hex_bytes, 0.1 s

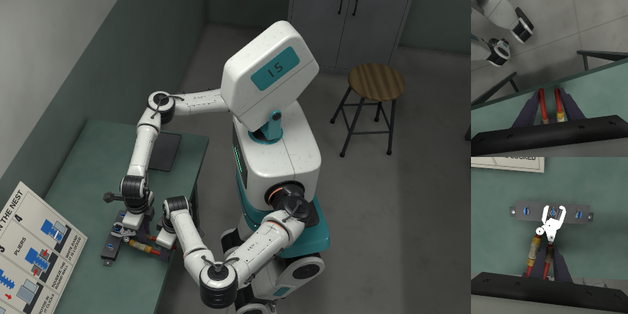R -272 1364 867, 0 100 2, 27 -2 96, 17. L -191 1371 816, -17 98 6, -35 0 -94, 51. Base. Camera 1403, 1 75 66, 100 -2 0

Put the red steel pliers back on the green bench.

800800800800800800FFF800800800800800800497800800800
